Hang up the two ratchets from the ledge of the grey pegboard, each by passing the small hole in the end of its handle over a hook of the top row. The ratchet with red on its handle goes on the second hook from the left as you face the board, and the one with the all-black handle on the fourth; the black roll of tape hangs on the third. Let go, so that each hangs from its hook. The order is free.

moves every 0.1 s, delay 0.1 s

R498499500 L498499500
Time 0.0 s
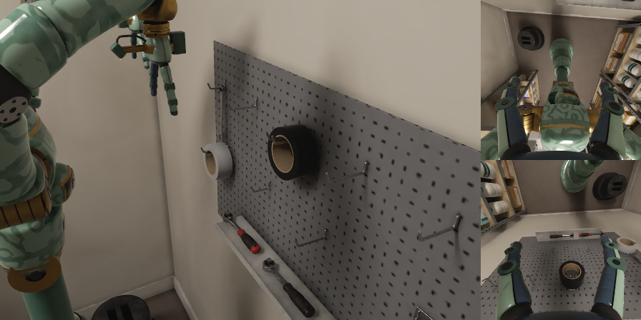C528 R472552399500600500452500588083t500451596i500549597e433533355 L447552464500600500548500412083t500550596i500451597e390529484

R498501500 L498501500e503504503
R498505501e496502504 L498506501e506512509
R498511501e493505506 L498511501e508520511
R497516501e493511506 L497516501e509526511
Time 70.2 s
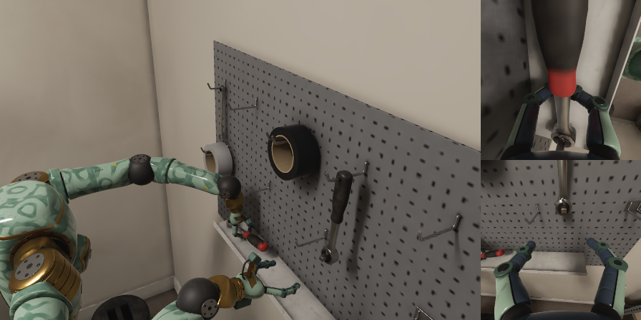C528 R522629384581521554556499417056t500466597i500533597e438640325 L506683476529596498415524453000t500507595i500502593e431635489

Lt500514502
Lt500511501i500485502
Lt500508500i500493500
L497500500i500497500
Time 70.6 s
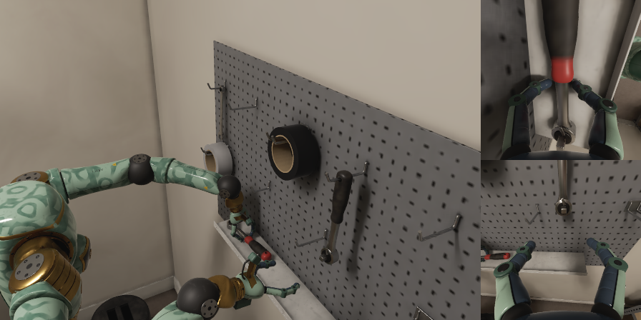C528 R522629384581521554556499417056t500466597i500533597e438640325 L506682476529596498415525453024t500518596i500484597e431635489

Lt500505500
Li500501500
Lt500504501
Lt500503501
L498499500
hold
L497499501t500502501
L497498501
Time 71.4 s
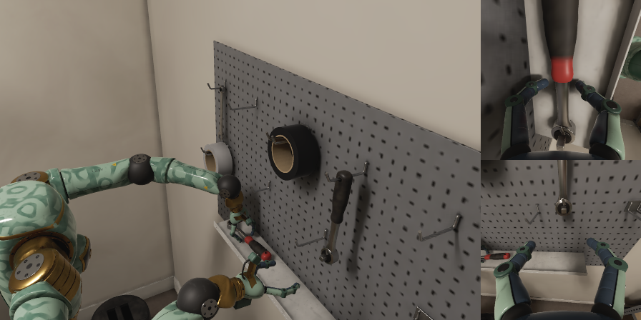C528 R522629385581521554556499417056t500466597i500533597e438640325 L506682476528596498415524453029t500521596i500481597e431635489

Lt500501501
L497498501t500500501
L496497503t500499500
L495496506t500498500
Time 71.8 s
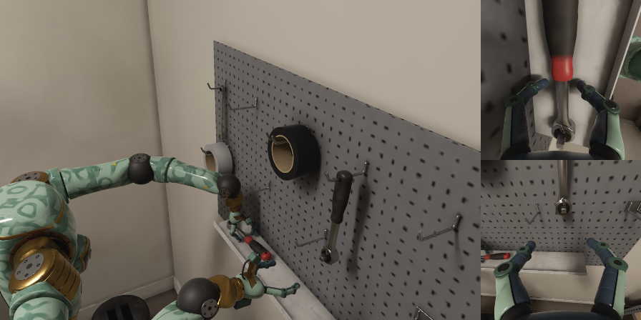C528 R522629384581521554556499417056t500466597i500533597e438640325 L505682476528596498415524453030t500522597i500481597e431634489

L493495509t500497499
L492495510
L493496509
L495498507
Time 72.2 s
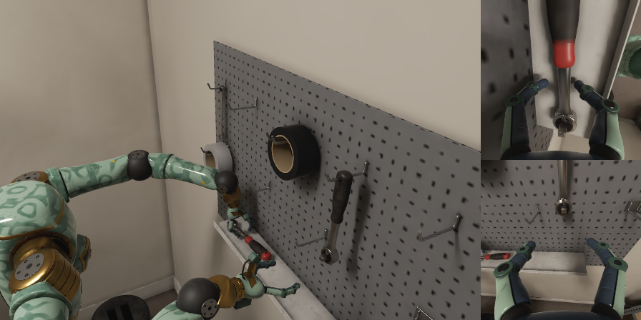C528 R522629385581521554556499417056t500466597i500533597e438640325 L504680480529596498415525453027t500520597i500481597e429633493

L496499504
hold
hold
hold
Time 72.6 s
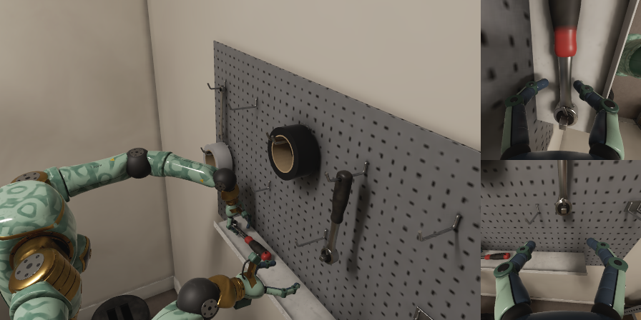C528 R522629384581521554556499417056t500466597i500533597e438640325 L503680482529596498415524453027t500519596i500481597e428633494

L497500500498498500500t500497499i500505499
L496502499496495499500t500487496i500518493
L496504499496495499500t500495499i500508498
L497504500497496500500t500487495i500519492
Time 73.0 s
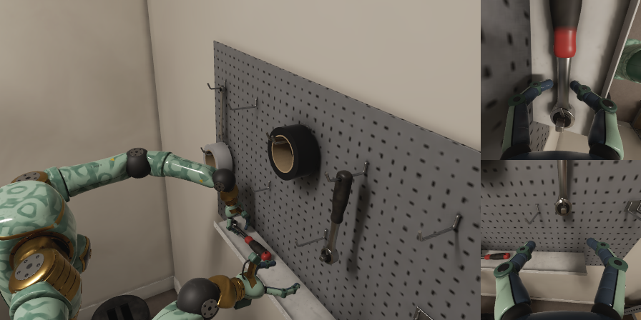C528 R522629384581521554556499417056t500466597i500533597e438640325 L502681481529595496418523448011t500512594i500490594e428633495

L498504500498497500500t500506503i500491504
L499504500t500508503i500490504
Lt500509503i500488504
Lt500504501
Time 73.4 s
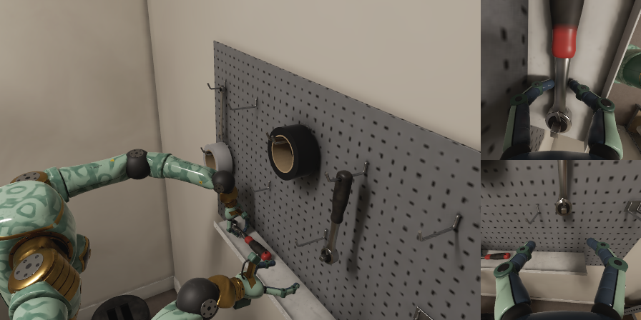C528 R522629384581521554556499417056t500466597i500533597e438640325 L502683481529595495419522445019t500516596i500486596e427634496

Li500498500
Li500501500
Lt500496500i500506499
Lt500495500i500506500
Lt500495500i500506500
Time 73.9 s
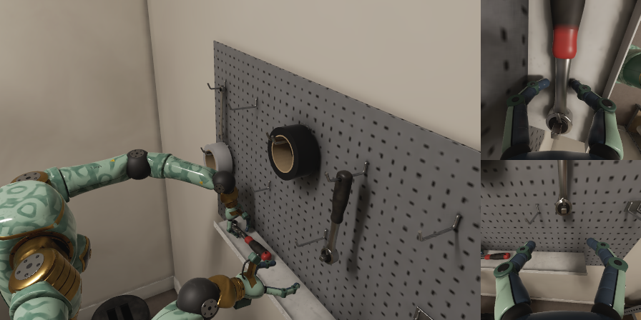C528 R522629385581521554556499417056t500466597i500533597e438640325 L502683481529595495419522445022t500516596i500483597e428634495

Lt500495500i500505500
Lt500500499i500505500
L498499501t500501500
Lt500488495i500516493
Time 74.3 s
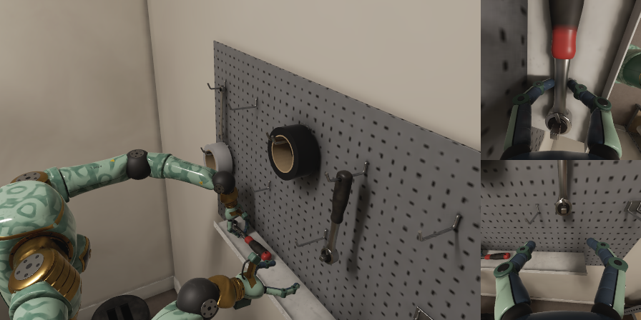C528 R522629384581521554556499417056t500466597i500533597e438640325 L502683481529595495419522445013t500513597i500489597e428634495

Lt500477488i500527481
Lt500471481i500534470
Li500533471
hold
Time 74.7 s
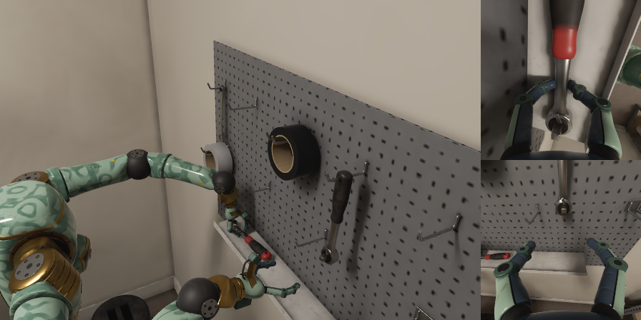C528 R522629385581521554556499417056t500466597i500533597e438640325 L502683481529595495419522445009t500511596i500491596e427634496

L498495501t500474482i500534471
L498490501
L497485500
L497483500
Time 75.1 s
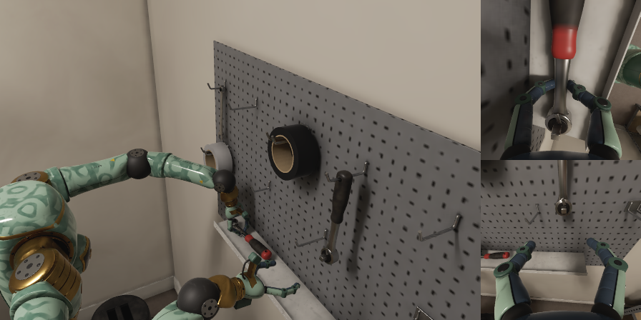C528 R522629385581521554556499417056t500466597i500533597e438640325 L502681481529595495419522445009t500511596i500491596e427634496

L497484500
L498487500
L498492501
hold
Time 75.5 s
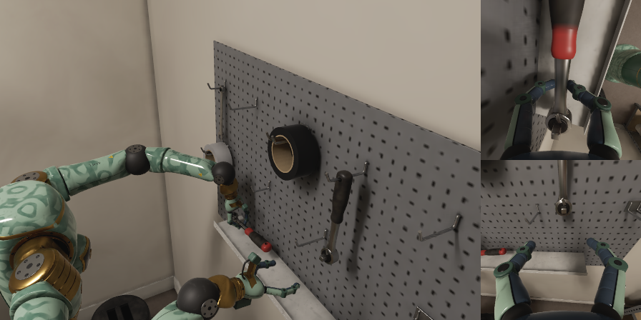C528 R522629384581521554556499417056t500466597i500533597e438640325 L502675481530595495419522445009t500511596i500491596e427631496

hold
hold
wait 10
L488492495
L477484489e489484514
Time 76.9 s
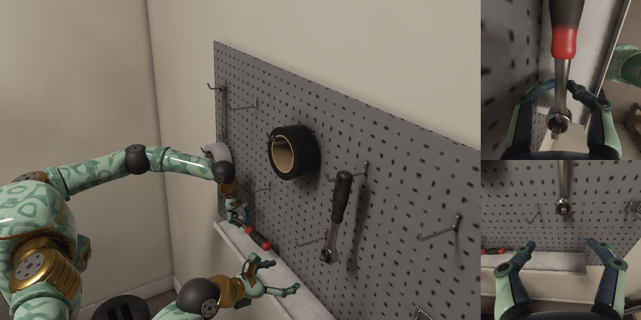C528 R522629384581521554556499417056t500466597i500533597e438640325 L502674481529595495419522445009t500511596i500491596e427630496

L468477486500499499500e483477518
L464473483500497499500e482476516
L466469484499492497500e482476513
L470467487498487496500e482475509
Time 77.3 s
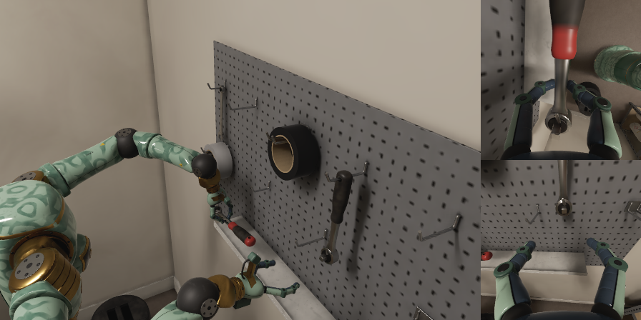C528 R522629385581521554556499417056t500466597i500533597e438640325 L489664474531595496422523442009t500511596i500491596e420621503

L475468490497484495500
L481471493497482494500
L485474495498482494500
L487476496498482494500
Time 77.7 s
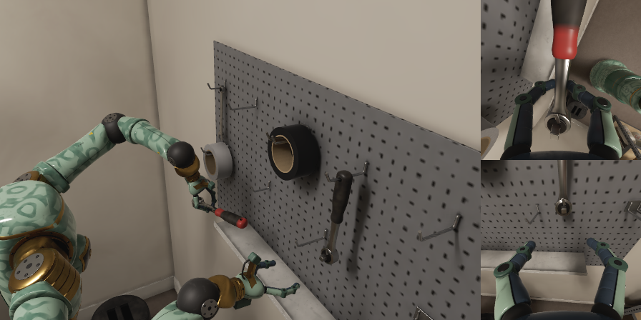C528 R522629385581521554556499417056t500466597i500533597e438640325 L480651470540592501440527424009t500511596i500491596e412611506

L488476497498482494500
L489476498498482493500
L489476498498482493500t500474483i500534469
L489476497498482494500
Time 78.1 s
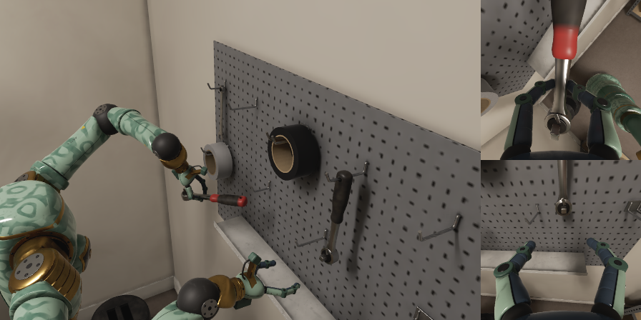C528 R522629384581521554556499417056t500466597i500533597e438640325 L476641469547588511466529411009t500511596i500491596e408604505

L489474497498482494500
L488472497497482494500
L487469497497483494500
L487467496498483494500
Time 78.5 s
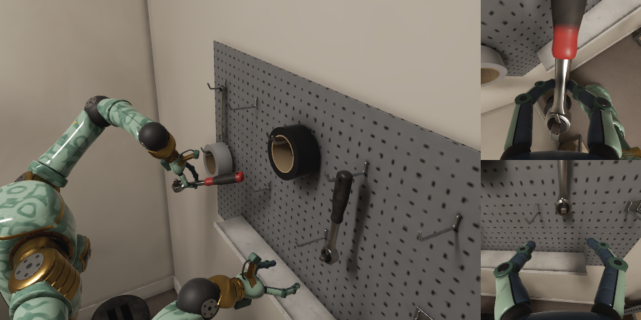C528 R522629384581521554556499417056t500466597i500533597e438640325 L472630467550584521493528404009t500511596i500491596e405597502

L486463496498482493500
L484459495498482493500e489478483
L483454495498483494500e487477480
L482451494498484495500
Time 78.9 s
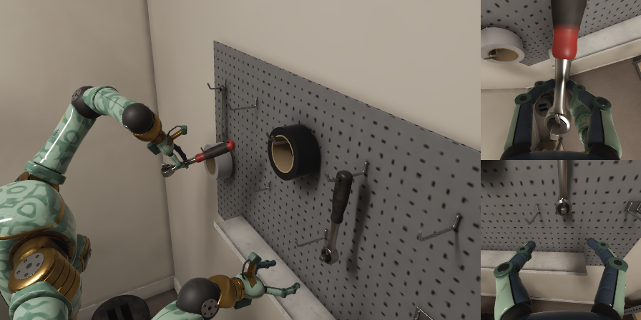C528 R522629385581521554556499417056t500466597i500533597e438640325 L466614465551580532521524405009t500511596i500491596e400589497

L483451494498484495500
L486454496498486495500
L496465502499489496500
L507478507500493497500
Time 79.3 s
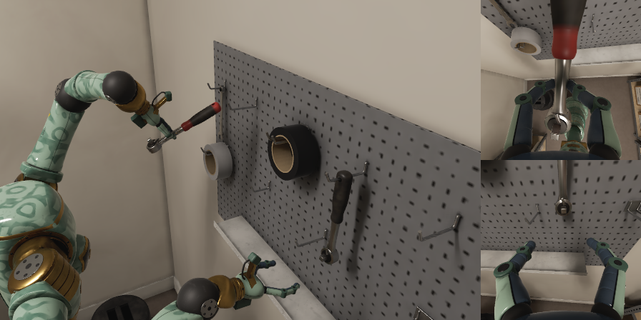C528 R522629384581521554556499417056t500466597i500533597e438640325 L461594463549577541543519412009t500511596i500491596e396581487

L513490509500496498500
L512498509
L506500506500500500500
L500500502
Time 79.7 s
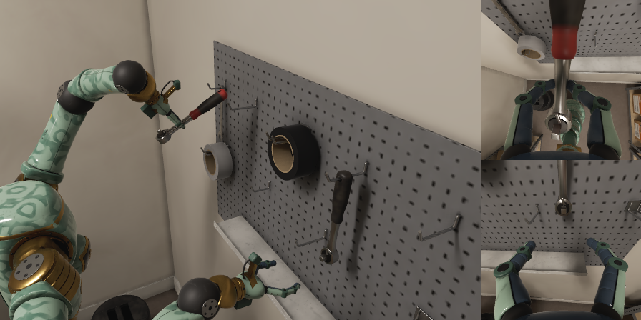C528 R522630385581522554556499417056t500466597i500533597e439640325 L466590467548576543548518414009t500511596i500491596e398581484

hold
hold
L499501501
L501503502499500500500
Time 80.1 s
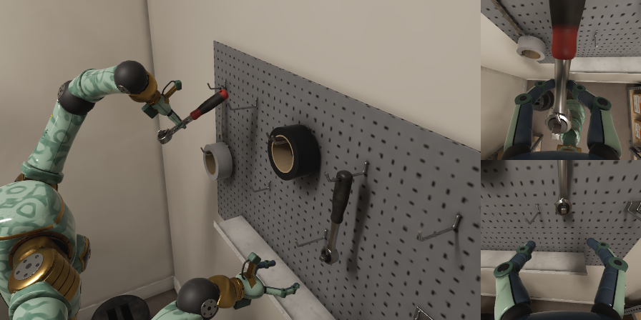C528 R522629384581521554556499417056t500466597i500533597e438640325 L466590467548576543548518414009t500511596i500491596e399581484

L502505503
L501505503499500501500
L500505503
L500505502
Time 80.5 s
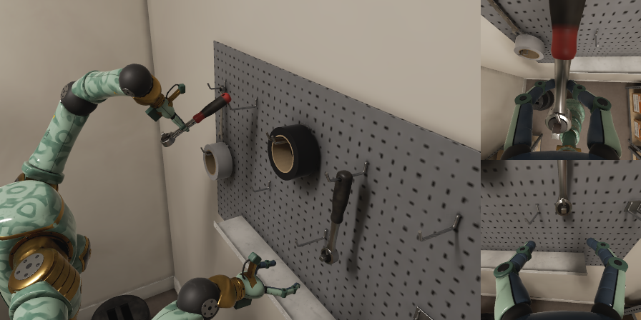C528 R522629385581521554556499417056t500466597i500533597e438640325 L468593468547577542548518414009t500511596i500491596e400582485

L501506502
L501506502
L501507502
L501507503
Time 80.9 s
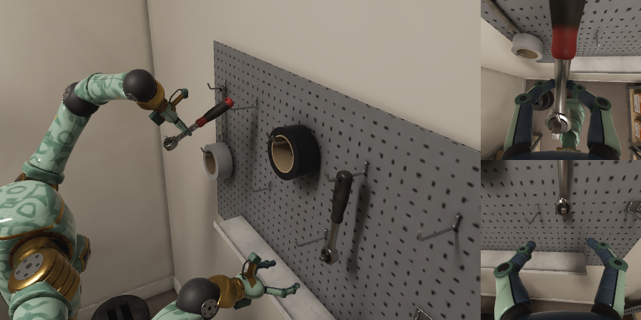C528 R522629384581521554556499417056t500466597i500533597e438640325 L469596468547577542548518414009t500511596i500491596e401583486

L501507503500501499500
L501508503501500497500
L502508503503500495500
L502507502504500493500
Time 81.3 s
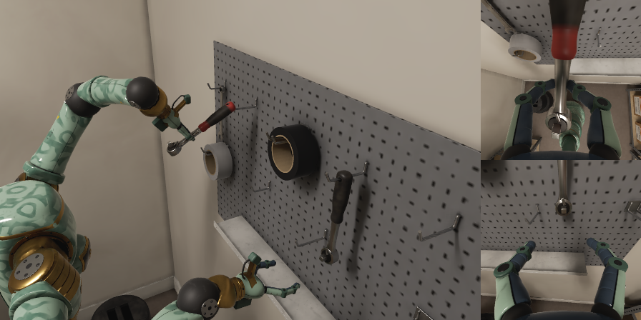C528 R522629385581521554556499417056t500466597i500533597e438640325 L471600469549576543548517414009t500511596i500491596e401584488

L502507502504500493500
L502507503504500493500
L503507504504500492500e498500502
L502507503503500492500e498499501
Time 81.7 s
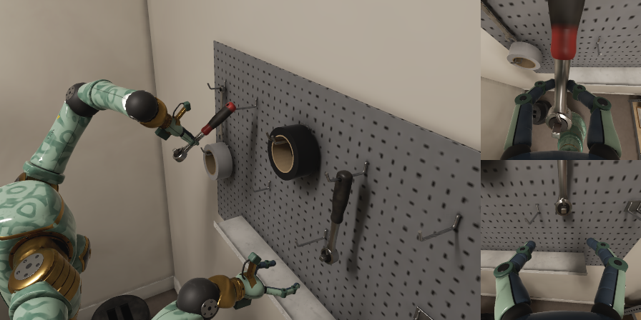C528 R522629384581521554556499417056t500466597i500533597e438640325 L473604470557567548550518415009t500511596i500491596e400585490

L501505502503500494500
L501504502502500495500
hold
hold
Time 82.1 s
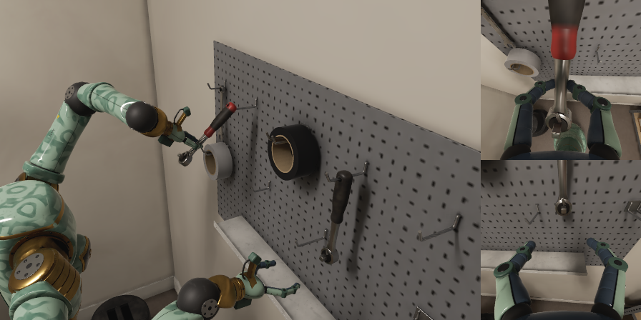C528 R522629384581521554556499417056t500466597i500533597e438640325 L475606471563560550551517416009t500511596i500491596e399584490

hold
L497500500t500486494i500521488
L497501500501500500500t500501500i500501500
Lt500502500i500498500
L495500500499500500500t500503500i500496500
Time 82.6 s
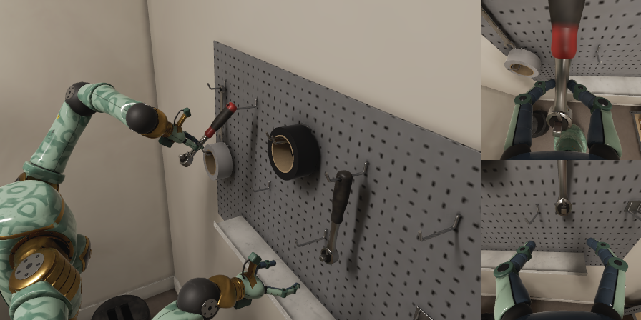C528 R522629385581521554556499417056t500466597i500533597e438640325 L475606471563559551551517416012t500513596i500490597e400584491

L493500499497501502500t500509500i500489500
L491501498495502505500t500522500i500477500
L489502497492502508500t500523500i500475500
L486504496490502509500
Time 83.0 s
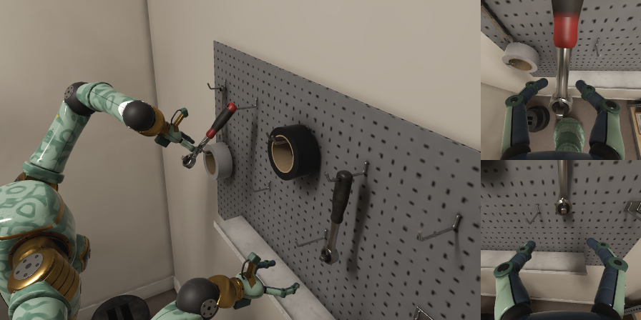C528 R522629384581521554556499417056t500466597i500533597e438640325 L472607470560565546549515414039t500527597i500476597e399585492

L484507496490503509500
L483509496492503508500
L485509497493502506500
L489507497495501505500
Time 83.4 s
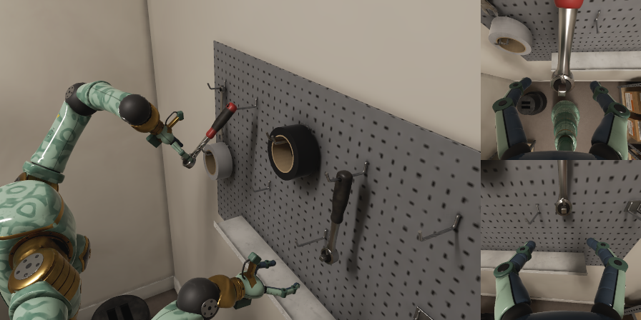C528 R522629385581521554556499417056t500466597i500533597e438640325 L466611468553578534544509411065t500538596i500462597e397586495

L493504499497501503500
hold
hold
hold
L502503502500499499500t500486500i500512500
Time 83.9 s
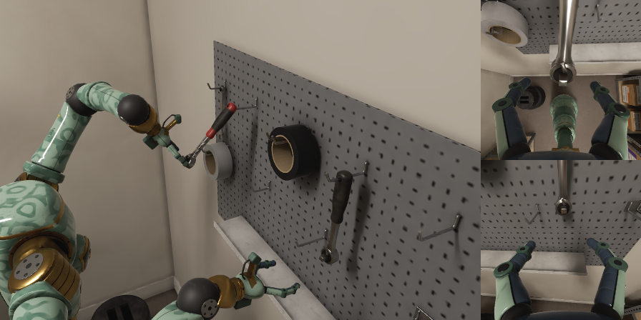C528 R522629384581521554556499417056t500466597i500533597e438640325 L464612467551581530543507410065t500538596i500462597e397587497

L506507504500499498500
L507509505i500512500
L506508504501500498500i500512500
L503504503i500511500
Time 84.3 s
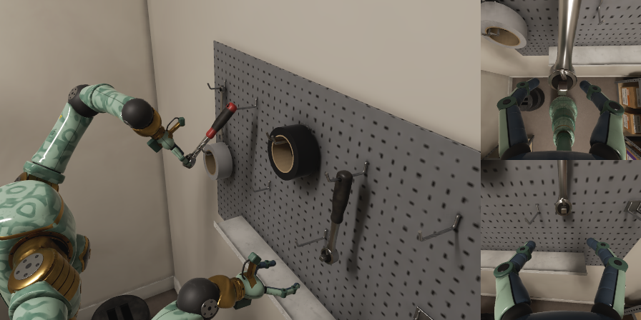C528 R522629384581521554556499417056t500466597i500533597e438640325 L467615469551580531544506410042t500525596i500473597e398588498

Lt500498500i500505500
Lt500496500i500504500
Lt500495500
Lt500499500
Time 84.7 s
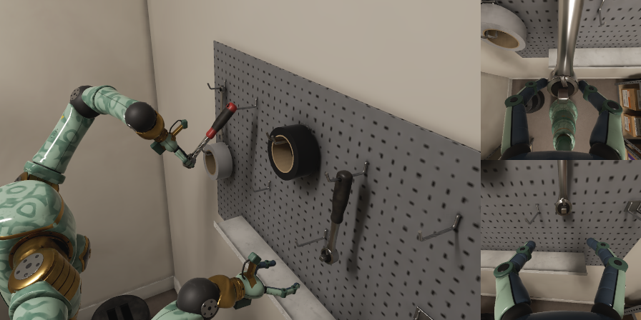C528 R522629384581521554556499417056t500466597i500533597e438640325 L468616469553579531544506410032t500523596i500480597e399589498

Lt500485495i500524489
L497499506503502501500t500473487i500539474
L495498512507504502500t500467480i500541464
L493498518510506503500t500468482i500539468
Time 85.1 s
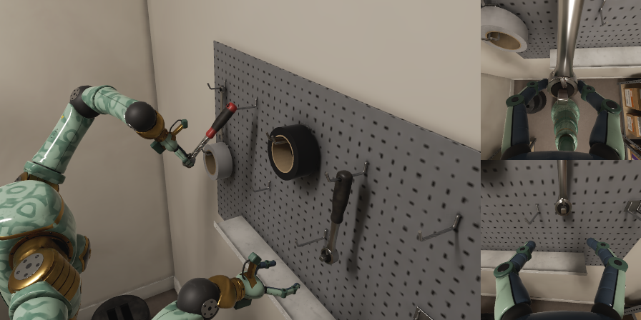C528 R522629384581521554556499417056t500466597i500533597e438640325 L468616471552579533542510410027t500521596i500483596e399589498

L493497521512507504500t500469483i500539469
L493497522513508504500
L493497522513508504500t500470484i500539470
L495497519511507503500t500471485i500539471
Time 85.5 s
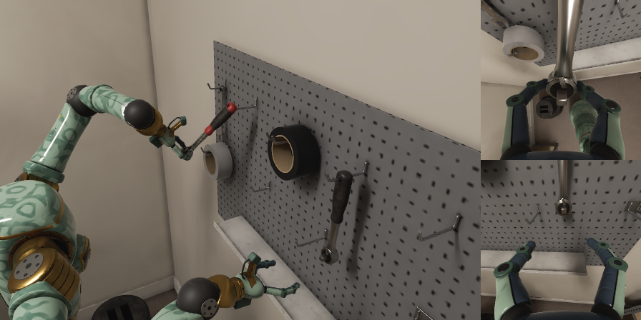C528 R522629385581521554556499417056t500466597i500533597e438640325 L466615480552575541531528409026t500520596i500483596e395590502

L497498513507505501500
L500502499500498497500i500538472e501498497
L503506488494493494500t500472486
L501503498500498497500
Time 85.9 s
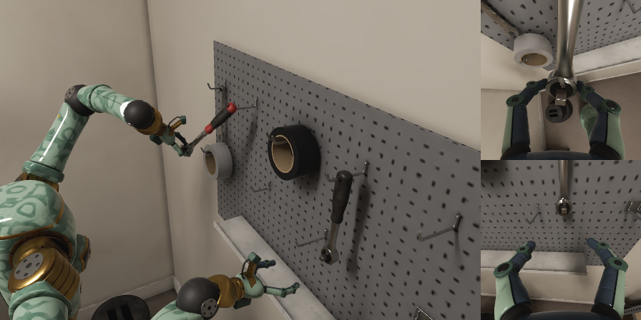C528 R522629385581521554556499417056t500466597i500533597e438640325 L466616482553572544529533410026t500520596i500483596e393590503

L498499513507505501500
L499501506502501499500i500538473
L502505492495495495500
L501503499500499497500
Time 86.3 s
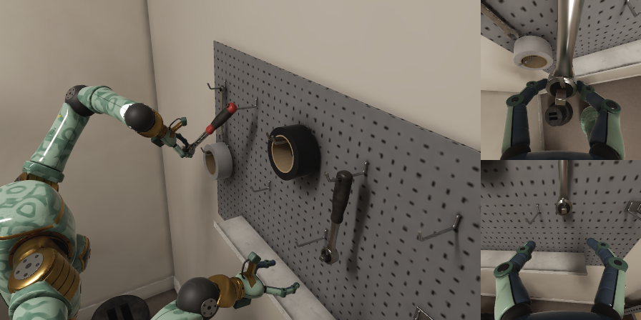C528 R522629385581521554556499417056t500466597i500533597e438640325 L467617483555570545530534411027t500520596i500483596e393590503

L497498513508505501500
L496497514507505502500t500473487
hold
L498500503
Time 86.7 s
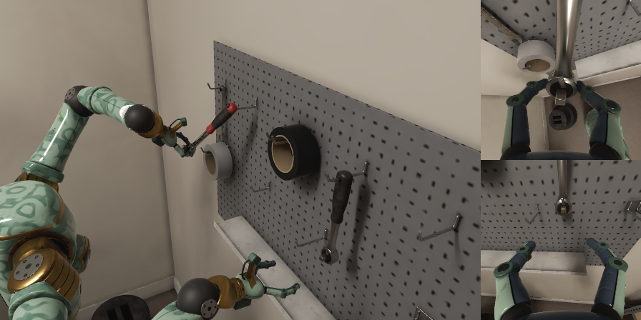C528 R522629384581521554556499417056t500466597i500533597e438640325 L467616485557568546525539412027t500520595i500483596e392591505

hold
L498501501500498499500t500473487i500537474
L501504493498492496500
L504506488497488494500
L502503499503495497500
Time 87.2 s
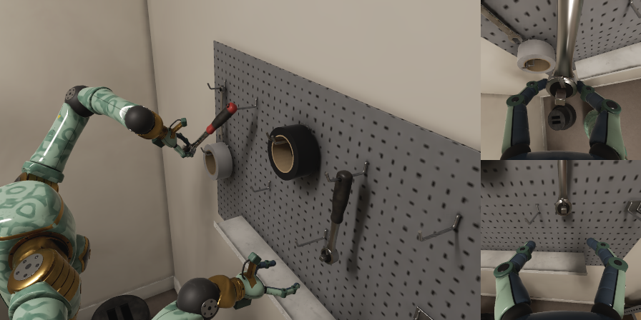C528 R522629385581521554556499417056t500466597i500533597e439640325 L467617484557567548530537412027t500520595i500482597e394591503

L498499512509503501500t500475489
L500501505503500498500
L503506493495495495500
L502503500500498498500
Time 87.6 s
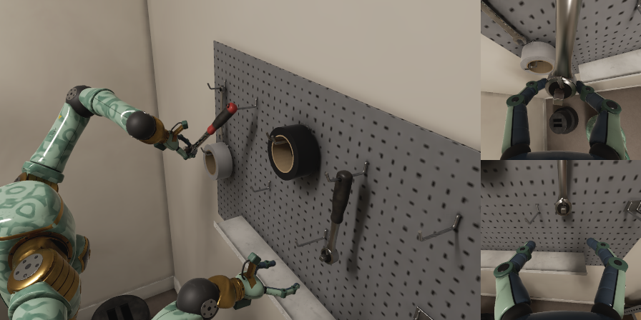C528 R521629384581521554556499417056t500466597i500533597e438640325 L468617485558563553534540415027t500519595i500482597e395590502

L498499512507503501500t500476490i500537475
L499501505502500498500e499498499
L503505492495495494500
L501503499500499497500
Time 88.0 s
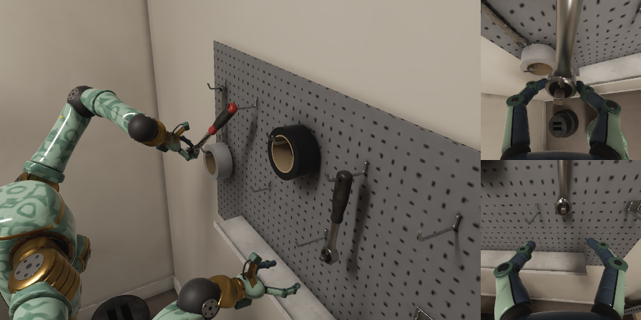C528 R522629385581521554556499417056t500466597i500533597e438640325 L469618486559560554535540416027t500519595i500482597e395590503

L497498512507504501500
L499500505503500498500
L503505492496495495500
L501503498500498498500
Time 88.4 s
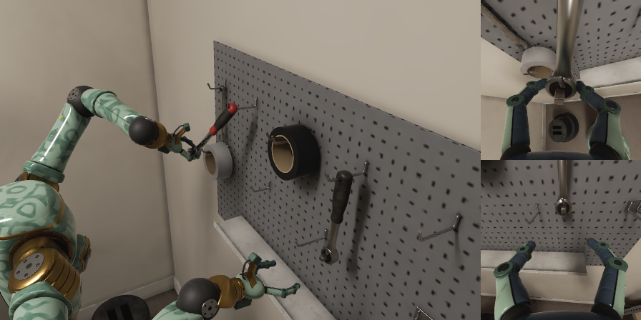C528 R522629385581521554556499417056t500466597i500533597e438640325 L470619486561557555536541416027t500520595i500482597e395591503

L497498512508504502500
L495496514507504502500
hold
hold
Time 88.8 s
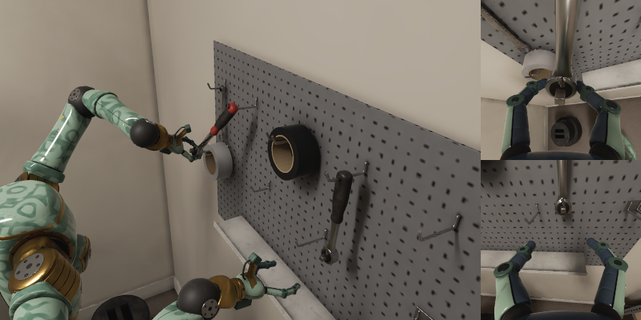C528 R522629384581521554556499417056t500466597i500533597e438640325 L471619488562554556535545418027t500520595i500482597e395591504

hold
L501503497498498496500
L506507494497497492500
L511510491495496489500
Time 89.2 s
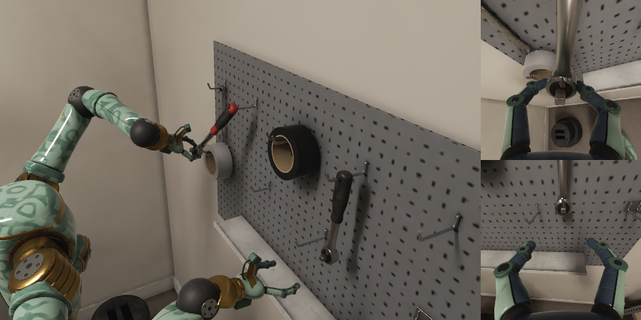C528 R522629384581521554556499417056t500466597i500533597e438640325 L471620488563553557537544418027t500520595i500482597e395591503

L514512489493495487500t500476490
L517512489493496485500
L520511491494497484500
L522510494495498482500i500536475
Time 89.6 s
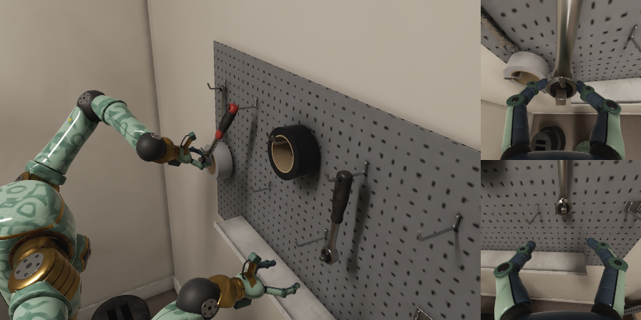C528 R522629385581521554556499417056t500466597i500533597e438640325 L478624484569546556548529417027t500520595i500482597e402594501

L522509496496499482500
L520506497497499485500
L517504497497500488500t500474489i500536475
L513502497498500490500
